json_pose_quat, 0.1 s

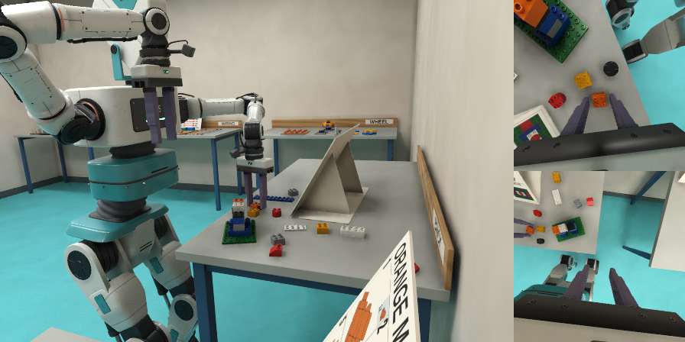R 319 -190 313, 0 0 -100, 0 -100 0, 48. L 383 198 22, 0 0 -100, -96 27 0, 48. Base. Camera 864 -882 411, -39 89 -22, 92 39 -5
{"right": {"position": [0.319, -0.190, 0.313], "rotation": [0.000, -1.000, 0.000, 0.001], "gripper": 0.048}, "left": {"position": [0.383, 0.198, 0.022], "rotation": [0.001, -0.602, 0.798, 0.001], "gripper": 0.048}, "base": [0.000, 0.000, 0.000]}

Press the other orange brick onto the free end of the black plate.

{"right": {"position": [0.319, -0.190, 0.312], "rotation": [0.000, -1.000, 0.000, 0.000]}, "left": {"position": [0.383, 0.198, 0.020], "rotation": [0.002, -0.602, 0.798, 0.001], "gripper": 0.008}}
